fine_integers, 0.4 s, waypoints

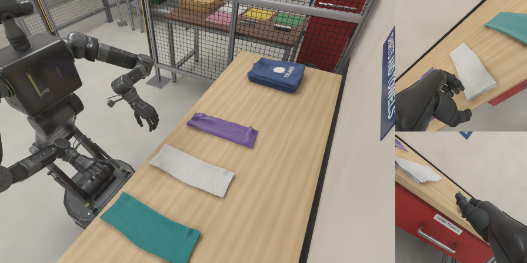R 360 -132 821, 52 0 -85, 85 1 52, 0, tips 65 95 80, 24 80 105, 5 84 111, -13 79 106, -32 69 91. L 448 127 962, 0 0 -100, -100 1 0, 42, tips 15 -18 124, 21 -75 125, 4 -76 125, -12 -76 122, -28 -78 109. Base. Camera 1052 -459 1761, -34 61 -72, 88 48 0
36018,-13220,82084,19020,19187,5414,0,6468,9545,7958,2354,8038,10522,473,8408,11114,-1311,7854,10573,-3181,6895,9137,44821,12720,96171,22117,-22241,16,4213,1488,-1839,12423,2070,-7548,12530,400,-7556,12527,-1249,-7577,12169,-2766,-7774,10905,0,0,0

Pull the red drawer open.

38069,-13183,69649,17477,17671,7358,0,6438,9597,7903,2356,8026,10518,470,8395,11110,-1307,7841,10568,-3187,6883,9133,44841,12754,96201,22110,-22236,15,4198,1467,-1809,12404,2072,-7574,12541,400,-7560,12532,-1233,-7512,12228,-2751,-7722,10898,1,3,-1
